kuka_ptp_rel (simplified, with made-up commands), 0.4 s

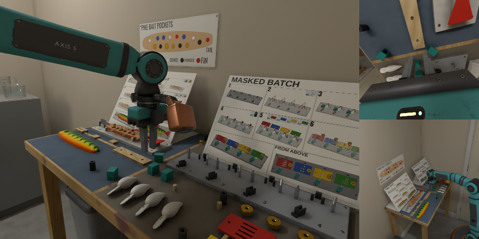R joints 68 7 95 1 78 68, 318 -617 64, 1 1 -100, 69 -72 0, 22. Base. Camera -267 -637 300, 96 -11 -26, -11 -99 3

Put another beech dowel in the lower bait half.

PTP_REL {A1 7.80, A2 1.52, A3 -1.31, A4 -0.01, A5 -0.20, A6 -7.80}
